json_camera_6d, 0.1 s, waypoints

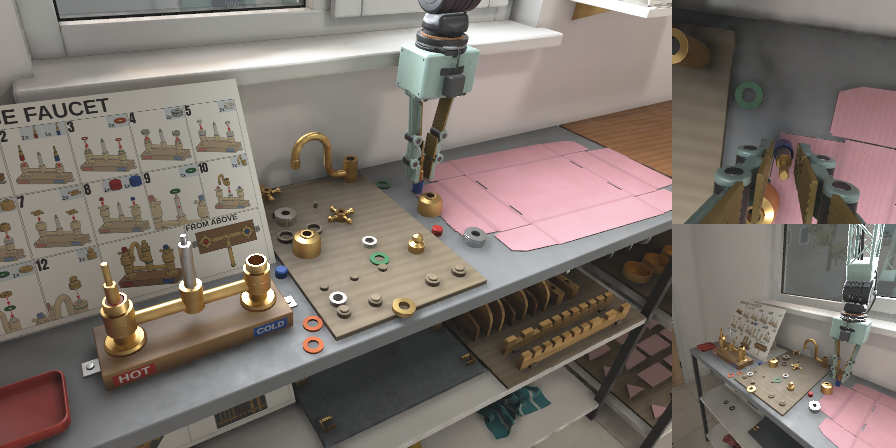R 172 -114 1009, -5 83 56, 88 -23 42, 24. Camera 1303, 5 -83 -56
{"arm": {"position": [0.172, -0.114, 1.009], "rotation": [-0.479, -0.514, 0.711, 0.876, -0.235, 0.421], "gripper": 0.024}}

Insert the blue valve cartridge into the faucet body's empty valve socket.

{"arm": {"position": [0.172, -0.113, 1.009], "rotation": [-0.478, -0.512, 0.714, 0.877, -0.234, 0.420], "gripper": 0.009}}
